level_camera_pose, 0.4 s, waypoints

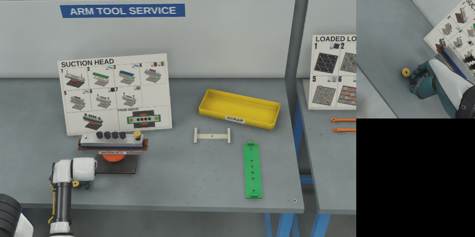R -399 1364 1062, 0 100 -1, -29 1 96, 17, tips 14 30 124, 24 62 125, 6 63 125, -10 43 56, -22 42 51. Base. Camera 1379, -3 70 71, 100 5 0
R400841516500600499471501596017t500500500i500500500m500500500r500500500l500500500 B500500500

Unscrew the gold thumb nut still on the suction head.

R402830516500600499478501598043t501487500i500514500m500514500r500499508l501497505
